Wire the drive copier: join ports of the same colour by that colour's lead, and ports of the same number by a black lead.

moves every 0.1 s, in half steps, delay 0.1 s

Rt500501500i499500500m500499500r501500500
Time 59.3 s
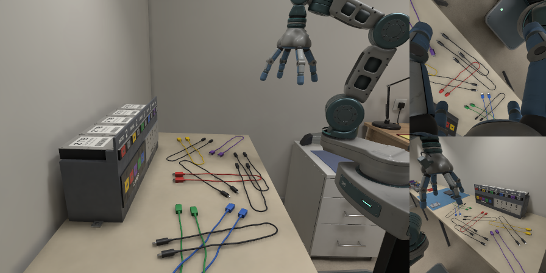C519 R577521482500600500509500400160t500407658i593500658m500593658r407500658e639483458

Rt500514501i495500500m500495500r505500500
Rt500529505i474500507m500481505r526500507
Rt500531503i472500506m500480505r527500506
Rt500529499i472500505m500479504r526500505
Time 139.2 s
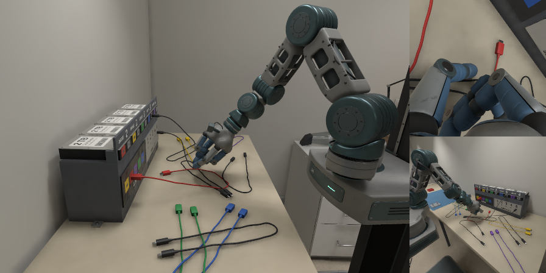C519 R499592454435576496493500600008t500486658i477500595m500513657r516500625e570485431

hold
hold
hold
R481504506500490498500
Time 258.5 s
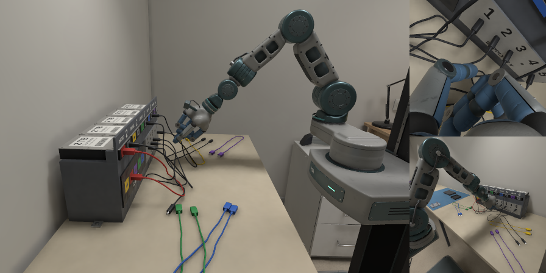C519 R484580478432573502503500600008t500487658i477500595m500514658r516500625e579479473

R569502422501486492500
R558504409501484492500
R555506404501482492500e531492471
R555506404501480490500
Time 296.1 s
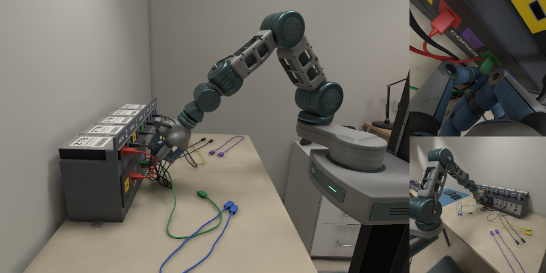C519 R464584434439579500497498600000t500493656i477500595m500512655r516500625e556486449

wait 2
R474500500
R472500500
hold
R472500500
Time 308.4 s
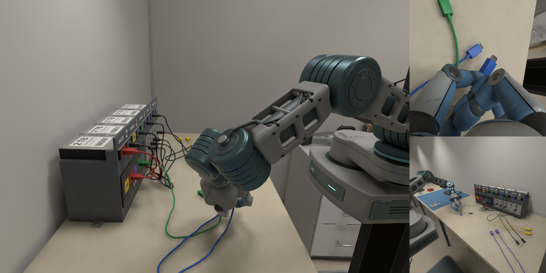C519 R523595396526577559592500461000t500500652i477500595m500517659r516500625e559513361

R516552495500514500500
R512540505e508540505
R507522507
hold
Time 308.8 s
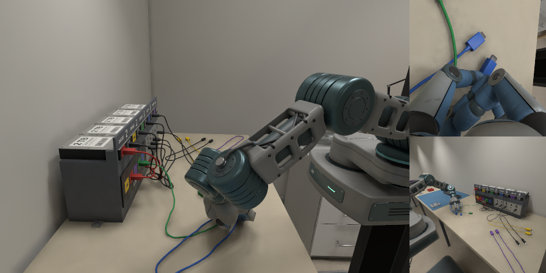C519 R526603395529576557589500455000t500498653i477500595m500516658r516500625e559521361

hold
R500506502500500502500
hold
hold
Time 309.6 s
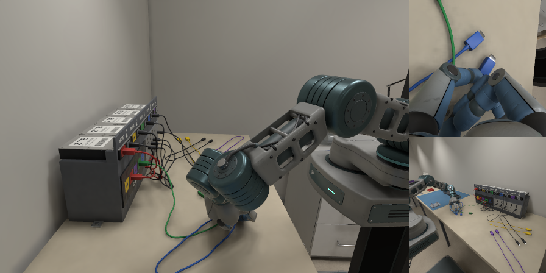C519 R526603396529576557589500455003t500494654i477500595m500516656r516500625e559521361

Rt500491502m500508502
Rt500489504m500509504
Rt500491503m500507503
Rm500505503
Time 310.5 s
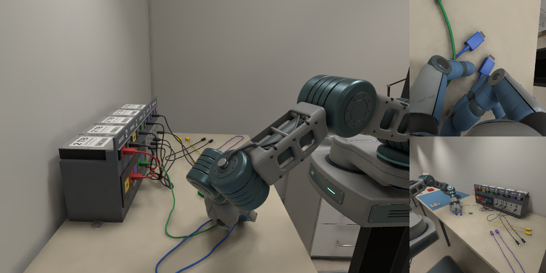C519 R526603395529577558589500455017t500480657i477500595m500516657r516500625e560521361

R502506500500494498500m500505503
R506508499498490498500t500495503m500507503
R508510499498488498500t500497502m500509502
R508512499498490498500t500501500m500510501
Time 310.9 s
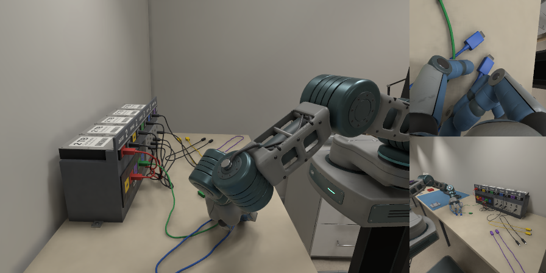C519 R526603395526577559591501459020t500478659i477500595m500517659r516500625e562520361

R506514499t500504498m500509500
hold
hold
hold
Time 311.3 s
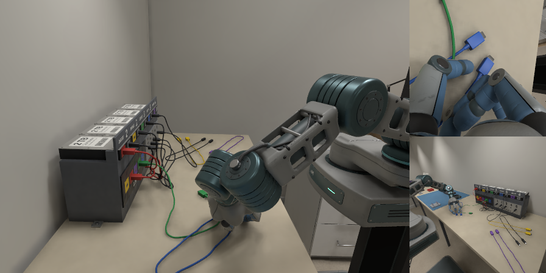C519 R527603395524576560592501461024t500479658i477500595m500522657r516500625e564520361

Rt500512498m500489500
Rt500524492m500482494
hold
hold
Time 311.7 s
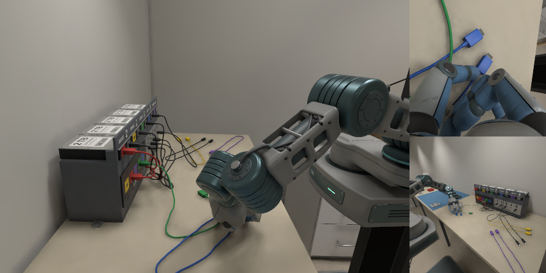C519 R528604395525576560592500462000t500494655i477500595m500513655r516500625e564520360

R498508502t500512494
Rt500514493m500490495
Rt500515492
Rt500516491m500489494
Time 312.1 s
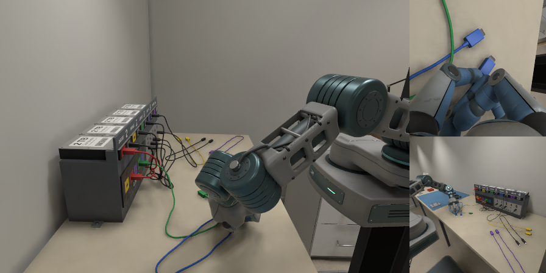C519 R527604395525576559592500462000t500497655i477500595m500515656r516500625e563520361

Rm500488494
hold
hold
R502486498m500491496
R501462494
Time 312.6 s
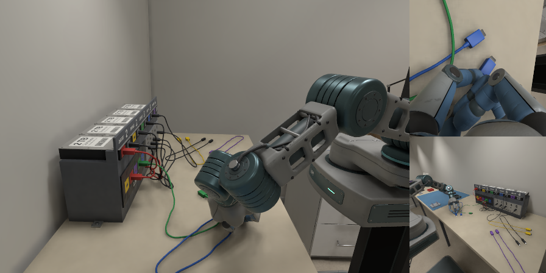C519 R527603395525576559592499462000t500500654i477500595m500518657r516500625e563519361

R497450490m500487494
R495456488t500510494m500490495
R495476492
R498492498
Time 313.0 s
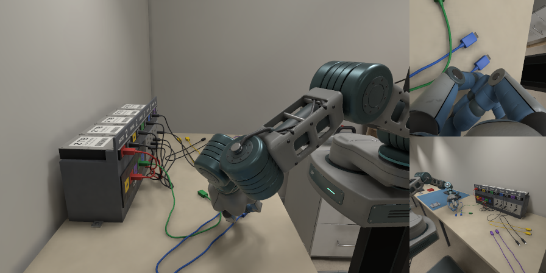C519 R526594392525577559592500462000t500505652i477500595m500518657r516500625e563514360

hold
Rt500509493
Rt500495500m500504500
Rt500494500
Rt500494500
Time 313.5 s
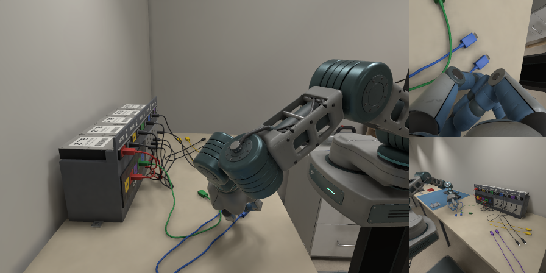C519 R527594392525577559592499462000t500502652i477500595m500520657r516500625e563514360

Rt500493500
Rt500492502
Rt500490503
Rt500488504
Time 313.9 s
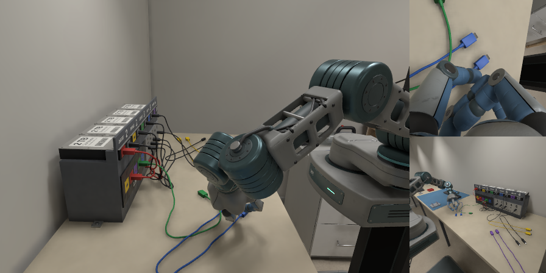C519 R527594392525577559592499462011t500492653i477500595m500522657r516500625e563514360

Rt500488503
Rt500489503
hold
hold
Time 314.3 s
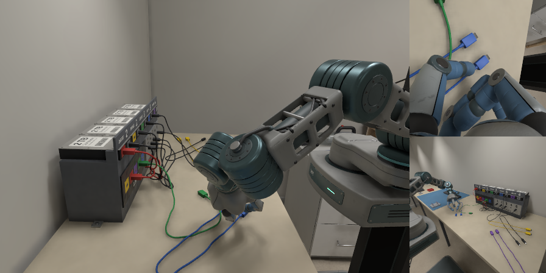C519 R527594392525577559592499462024t500479657i477500595m500522657r516500625e563514360

hold
R489498485
R479494468
R477494466
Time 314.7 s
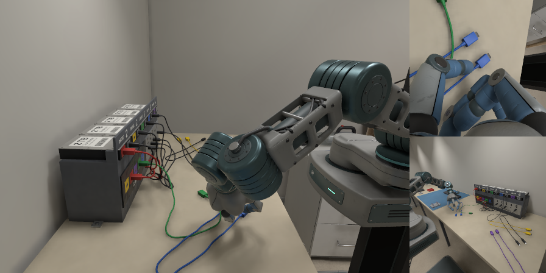C519 R524593389525577559592500462025t500478657i477500595m500522657r516500625e561514358

R484496475502500500500
R491498487
hold
hold
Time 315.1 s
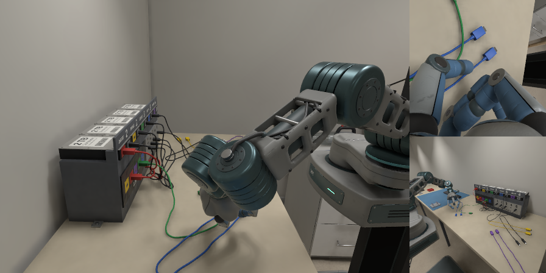C519 R522593386525576560592500462025t500478657i477500595m500522657r516500625e558515356

hold
R507512513498508500500
R514526525498516500500
R519532534500522502500
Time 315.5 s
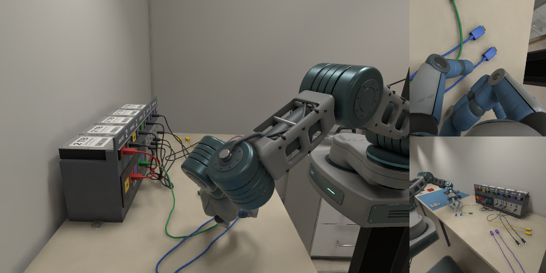C519 R524596388528577558590500457025t500478657i477500595m500522657r516500625e558516358

R519530532500522502500
R516528527500518500500
R512524523498514500500
R510522519498512500500
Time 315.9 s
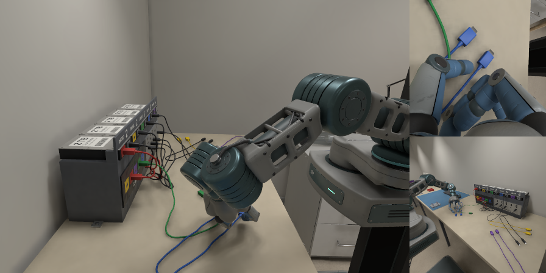C519 R527602394536577553583500445025t500478657i477500595m500522657r516500625e557521362

R511516515500510500500
R507510511500506500500
Rm500501501
Rt500499501m500502502
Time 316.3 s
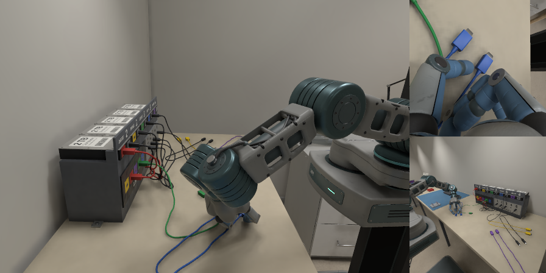C519 R529603396538577551580500441023t500479657i477500595m500521657r516500625e557522364

Rt500498502m500504502
Rt500509501m500489500
Rt500527491m500477487
Rt500528489m500477486
Rt500531483m500484488
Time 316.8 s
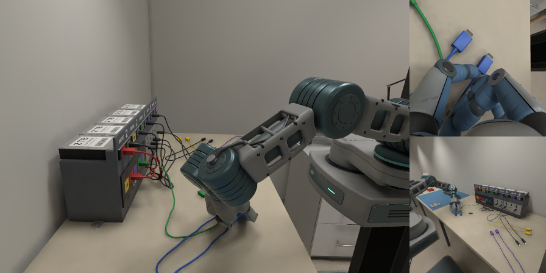C519 R528604396538577551580500441000t500493655i477500595m500512654r516500625e557522364

Rt500532477
R500502500500500500500t500530477m500482489
Rt500525479m500477486
R502506498t500519484m500472484
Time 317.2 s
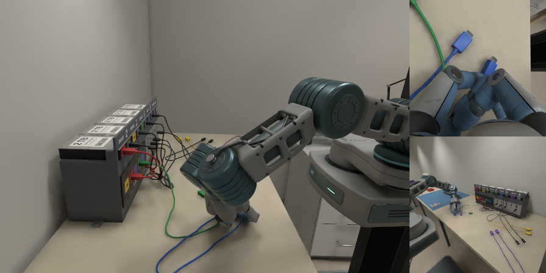C519 R528603396538577551580500440000t500507648i477500595m500518656r517500624e556522364

Rt500518483m500479488r503500497
hold
hold
Rt500489504m500498500
Rt500476508m500501501
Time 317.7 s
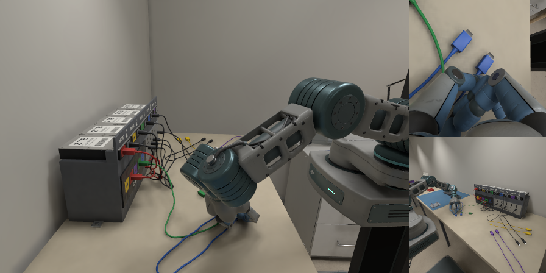C519 R529604396538577551580500440000t500506648i477500595m500518656r517500624e556522364

Rt500475509m500502501
Rt500481507m500505503
Rm500509505
Rm500513506
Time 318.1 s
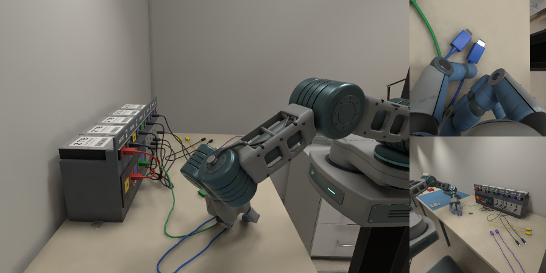C519 R529603396538577551580500440014t500484656i477500595m500517656r516500625e557522364

Rm500516507
Rm500519506
Rm500521506
Rm500522506
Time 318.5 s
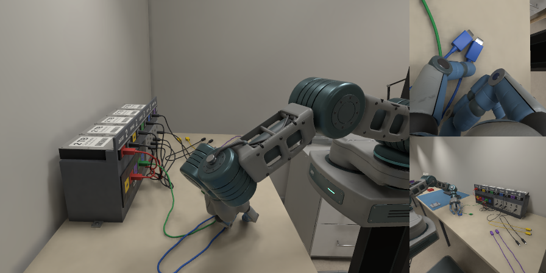C519 R528603396538577551580500440019t500482657i477500595m500520658r516500625e556522364

Rm500521505
Rm500519504
R502506500m500516504
R500490496m500512503
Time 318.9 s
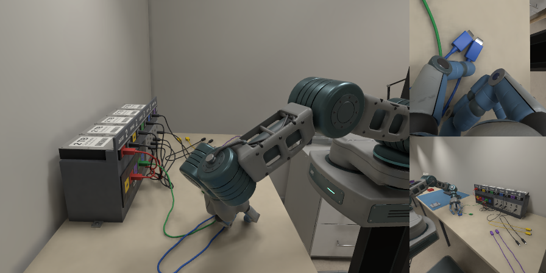C519 R528603396538577551580500440025t500481657i477500595m500525659r516500625e556522364

R495472492m500506503
R480460480m500493499
R469458469m500488497
R467468469m500489497e465470489
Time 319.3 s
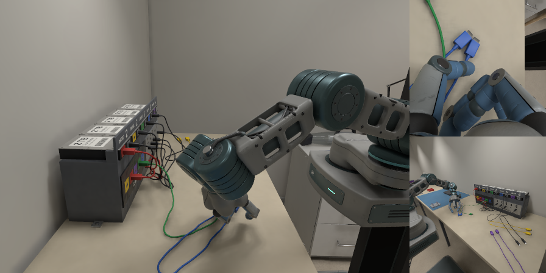C519 R525596392538577551580500441028t500481657i477500595m500527660r516500625e553517362

R474478476m500493497e468474493
R487488487
R494496495m500498499
hold
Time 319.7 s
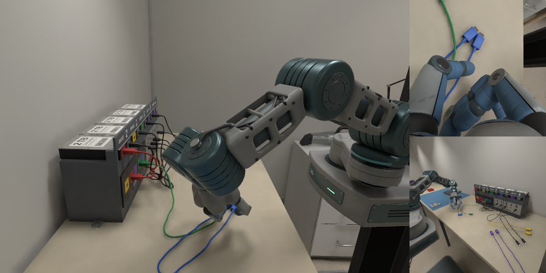C519 R521593389538577551580500441021t500481657i477500595m500521657r516500625e549513361

hold
Rt500506500m500493500
hold
hold
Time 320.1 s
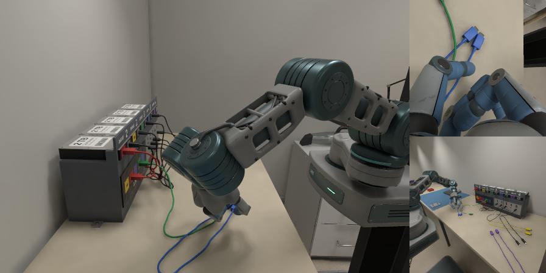C519 R521593389538577551580500441013t500485658i477500595m500516658r516500625e549513361

hold
hold
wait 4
R506512521500490500500
R512526543500480498500
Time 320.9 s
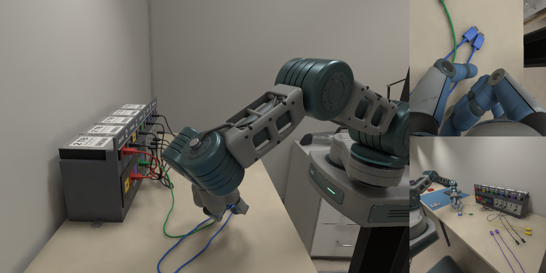C519 R521593389537577552581500441008t500486657i477500595m500514657r516500625e550514361

R516534550500476498500
R512538547500478500500
R509538535500486502500e533530513
R508532521
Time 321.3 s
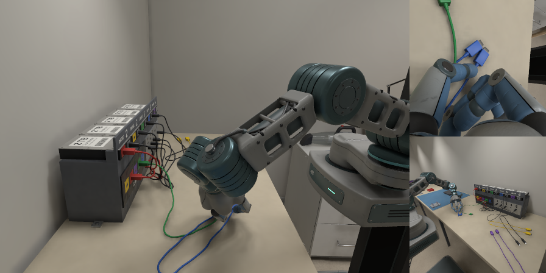C519 R524601399530577557589499454008t500486657i477500595m500514657r516500625e558518364

R503520508502498500500
hold
Rt500499501m500501501
Rt500498501m500502501
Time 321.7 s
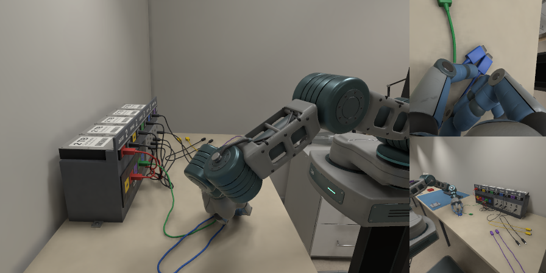C519 R524603401529576558590500455007t500487657i477500595m500513657r516500625e558520364

Rt500500502m500499502
Rt500501502m500498502
Rt500502502m500496502
Rt500503501m500496501
Rt500503499m500496499
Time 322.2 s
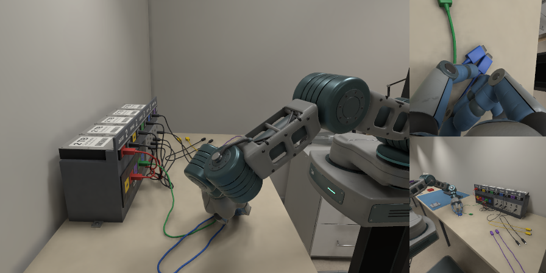C519 R524603401529576558590500455004t500489659i477500595m500511659r516500625e558520364

Rt500502497m500497498
hold
Rt500497499m500503499
Rm500506499
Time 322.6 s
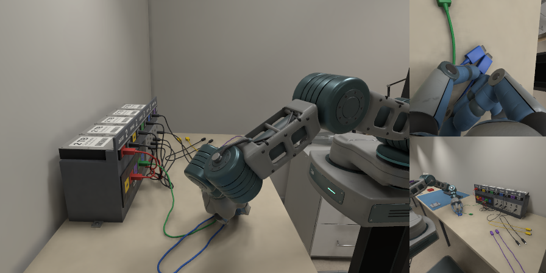C519 R525603401529576558589500455000t500490657i477500595m500509657r516500625e558520364

Rt500498501m500508499
Rt500497502m500509501
R500504498t500495504m500509503
Rt500493505m500505504
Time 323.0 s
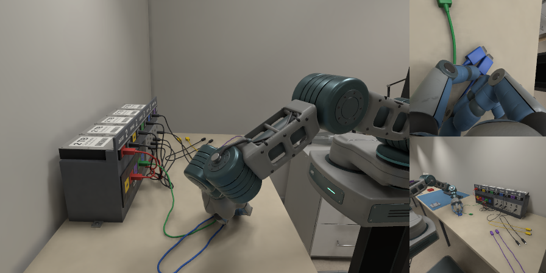C519 R524603401529576558589500455006t500490656i477500595m500515656r516500625e558520364

Rt500491505m500496502
Rt500490505m500489499
Rt500489504m500489499
Rt500489503m500488498
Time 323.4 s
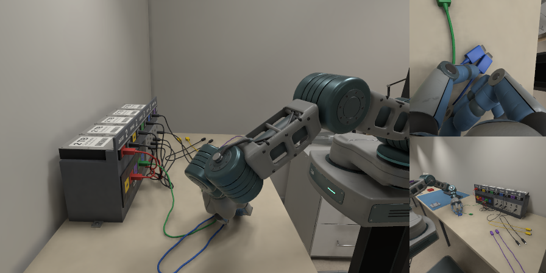C519 R525603401529576558589500455003t500489658i477500595m500511658r516500625e558520364

Rt500488502m500499500
Rm500504500
Rt500491502m500507500
Rt500495503m500507501
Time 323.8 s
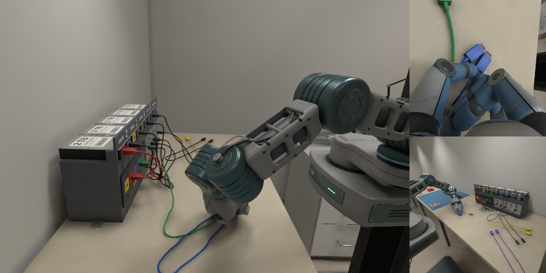C519 R525603401529576558589500455003t500485657i477500595m500507657r516500625e558520364

Rt500498503m500509501
Rt500501503m500510502
Rt500503503
Rt500504502m500504502
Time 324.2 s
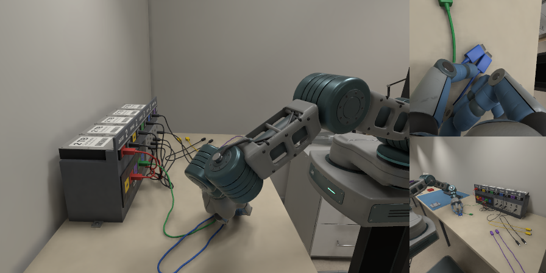C519 R524603401528576558590501456010t500487658i477500595m500516658r516500625e558520364

Rt500504500m500497501
Rt500503498m500490498
Rt500511492m500476486
Rt500521483m500478487
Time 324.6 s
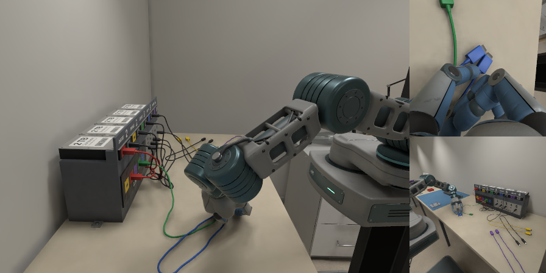C519 R524603401528576558590501456002t500492658i477500595m500513658r516500625e558520364

Rt500524478
Rt500530473m500482489
Rt500535466
Rt500532465
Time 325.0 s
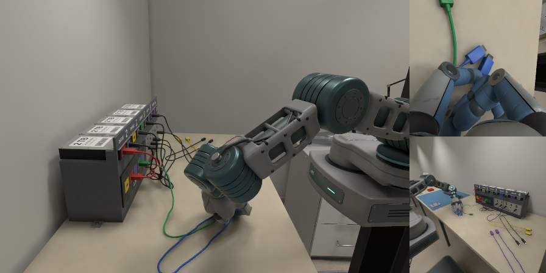C519 R524603401529576558590500456000t500504647i477500595m500514657r516500625e558520364

Rt500515488
Rt500505498
Rt500502501
Rt500502500
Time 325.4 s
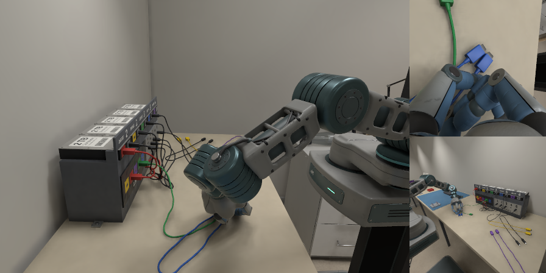C519 R524603401529576558590500456000t500504648i477500595m500513657r516500625e558520364

Rt500502499
Rt500502499
Rt500495505m500495496
Rt500478509m500501499
Rt500479509m500503500
Rm500505500
Rm500510502
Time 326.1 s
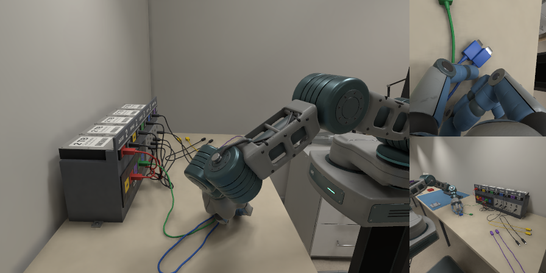C519 R525604401529576558590500455008t500487656i477500595m500514656r516500625e558520364

Rt500491503m500513504
Rt500487504m500515505
Rt500485505m500514506
Rt500486504m500511505
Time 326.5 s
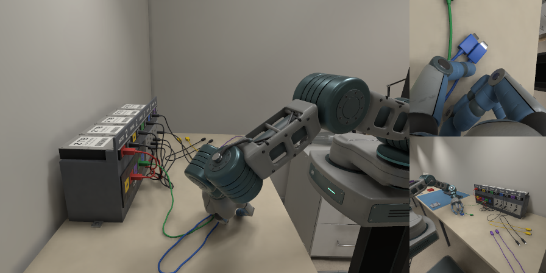C519 R524603401529576558590500455023t500479658i477500595m500521658r516500625e558520364

Rt500490504m500505504
Rt500497502m500501503
hold
hold
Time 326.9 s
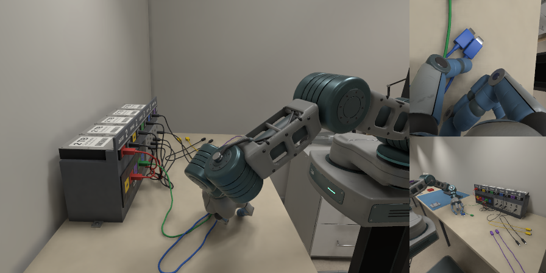C519 R524603401529576558589500455027t500475660i477500595m500521660r516500625e558520364

R496492498t500510496m500496497
R493472491t500516493m500494495
R484458477t500512495
R475458464t500501500m500499499
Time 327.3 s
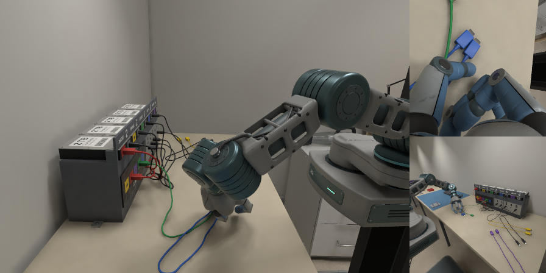C519 R523598398529576558590500456009t500488655i477500595m500516656r516500625e557517363

R473470464t500495502
R478480472t500495502m500502502
R491488485t500497501
hold
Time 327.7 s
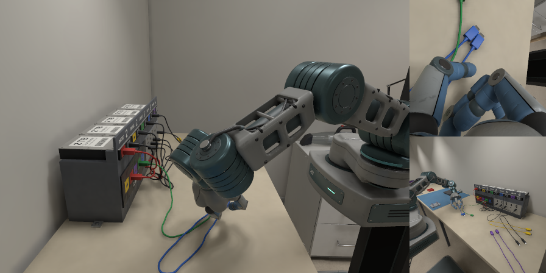C519 R518593392529576558590500456016t500483657i477500595m500517657r516500625e552515360

hold
hold
Rt500506500m500494500
hold
hold
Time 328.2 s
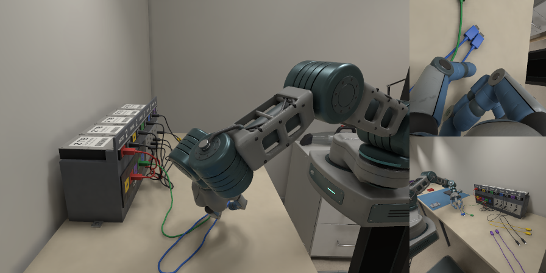C519 R519593392529576558590500456009t500486657i477500595m500514658r516500625e552515360

Rt500502500
hold
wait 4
R498512524498498500500
R496526550498494500500
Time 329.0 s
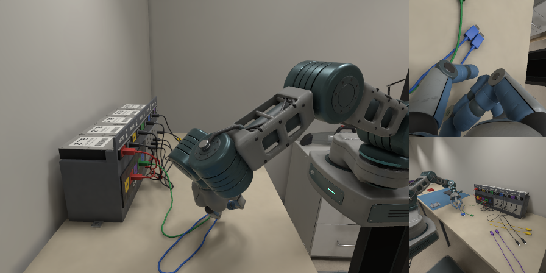C519 R518593393529576558590500456004t500488657i477500595m500512658r516500625e553515361

R497532560500494502500
R497534552500494502500
R501536534
R504534520
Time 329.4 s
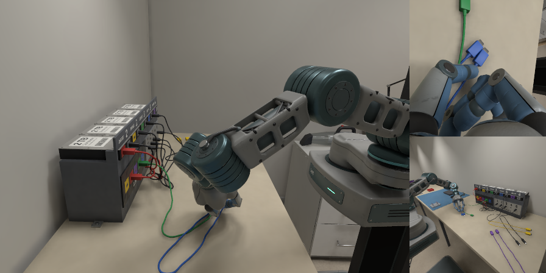C519 R518600404526577558591500459004t500488657i477500595m500512658r516500625e554518366

R501520508
hold
hold
Rt500519489m500482488
